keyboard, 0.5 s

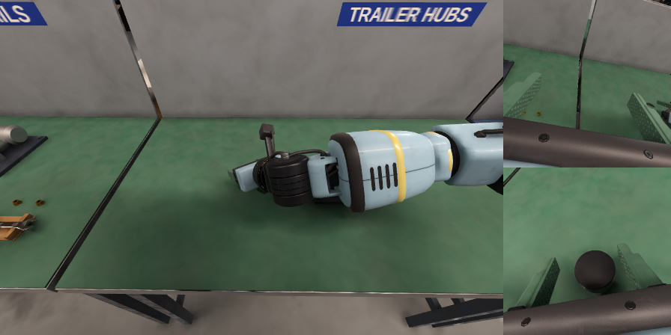R -15 362 360, -38 58 72, 88 0 47, 74. L -441 36 131, 11 38 92, 99 -2 -11, 110. Base. Camera 426, 0 71 70, 100 0 0

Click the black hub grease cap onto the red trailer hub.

R> d3 f32 w3
